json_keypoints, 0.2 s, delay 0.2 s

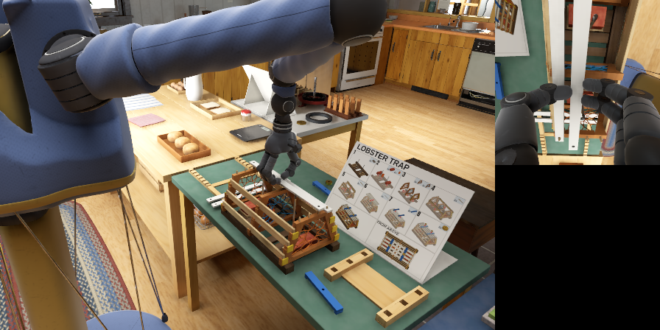R 626 -157 964, -1 -1 -100, -98 -18 1, 14, tips 0 -20 159, 15 17 160, -15 17 160. Camera 96 -1127 1575, 35 82 -45, 92 -39 1
{"arm": {"points": [627.0, -156.4, 1084.2, 643.2, -154.2, 964.1, 609.3, -160.5, 964.3], "thumb": [0.0, -19.9, 158.6], "index": [15.2, 17.1, 160.4], "middle": [-15.2, 17.2, 160.2]}}

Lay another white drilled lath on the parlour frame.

{"arm": {"points": [625.0, -158.0, 1075.1, 635.5, -156.6, 955.2, 615.9, -160.3, 955.1], "thumb": [0.0, -13.9, 155.5], "index": [15.2, 12.2, 158.3], "middle": [-15.2, 12.3, 158.1]}}
